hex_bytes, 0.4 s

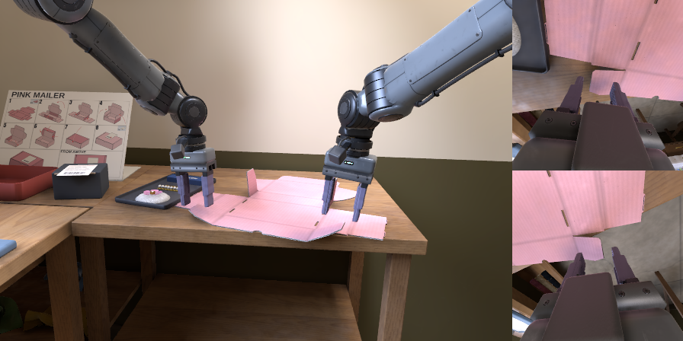R 180 265 756, -10 99 4, 93 10 -36, 52. L -133 289 878, 9 100 -3, 93 -9 -36, 52. Base. Camera 1130, 1 24 97, 100 -2 0

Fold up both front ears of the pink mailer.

80277E9A77AE7FA8007317FB88194D82A7FE80372E800800800
